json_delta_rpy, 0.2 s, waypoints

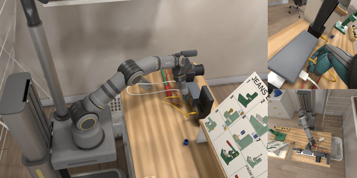R 579 178 54, 24 26 -94, -5 -96 -27, 0, tips 14 31 91, 15 47 92, 5 38 53. Base. Camera 155 -694 1030, 12 70 -70, 99 -17 0

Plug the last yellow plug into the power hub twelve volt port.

{"arm": {"position": {"x": -0.2, "y": 0.2, "z": 0.0}, "rotation": {"roll": 0.1, "pitch": 0.0, "yaw": 0.0}, "thumb": {"thumb_x": -0.2, "thumb_y": -0.9, "thumb_z": -0.1}, "index": {"index_x": 0.0, "index_y": 1.0, "index_z": 0.0}, "middle": {"middle_x": 0.0, "middle_y": -0.3, "middle_z": -0.2}}, "base": {"forward": 0.0, "left": -0.6, "turn_left": 0.0}}
